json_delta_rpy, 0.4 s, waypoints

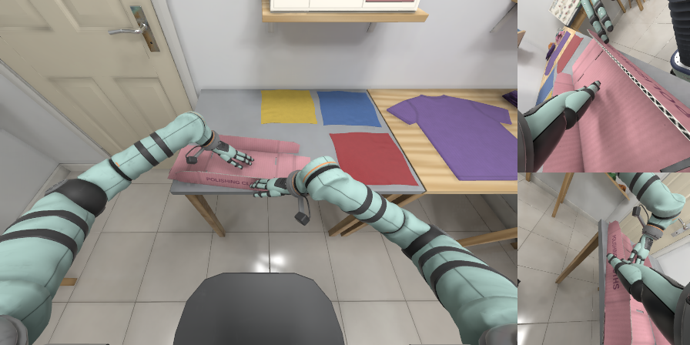R 392 -51 801, -4 -6 -100, 55 83 -7, 21, tips 47 87 63, 23 120 81, 3 120 94. L 552 115 762, 10 14 -99, -7 99 13, 25, tips 47 -87 62, 23 -120 81, 4 -129 85. Base. Head 0 45. Camera 179 1 1280, 54 0 -84, 0 -100 0

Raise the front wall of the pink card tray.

{"right": {"position": {"x": -16.9, "y": -21.3, "z": 6.3}, "rotation": {"roll": -4.3, "pitch": 2.7, "yaw": 4.6}, "grip": 0.28, "thumb": {"thumb_x": 0.1, "thumb_y": 0.2, "thumb_z": 0.2}, "index": {"index_x": 0.1, "index_y": 0.1, "index_z": -0.1}, "middle": {"middle_x": -2.7, "middle_y": 2.9, "middle_z": -2.6}}, "left": {"position": {"x": -1.7, "y": 1.3, "z": -7.0}, "rotation": {"roll": 2.4, "pitch": 0.6, "yaw": -0.8}, "grip": 0.12, "thumb": {"thumb_x": 0.0, "thumb_y": 0.3, "thumb_z": 0.8}, "index": {"index_x": 0.1, "index_y": 0.3, "index_z": 0.7}, "middle": {"middle_x": 7.3, "middle_y": 14.1, "middle_z": 12.1}}, "base": {"forward": -0.1, "left": 0.0, "turn_left": 0.0}}
